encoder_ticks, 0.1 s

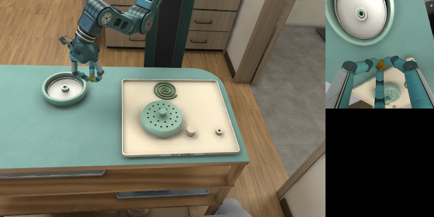R joints 25 42 86 -15 -96 -156, 550 -237 927, -3 9 -100, -58 81 9, 19, tips 0 -14 152, 16 9 153, -18 10 152. Torso joints 627. Base. Camera 1270 21 1609, -67 1 -74, -10 99 10
2330,2521,3031,1874,954,275,19,0,-14,152,16,9,153,-18,10,152,627,0,0,2048

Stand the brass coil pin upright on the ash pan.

2392,2572,2923,1869,1006,299,4,1,-7,148,2,0,145,-2,4,144,627,0,0,2048
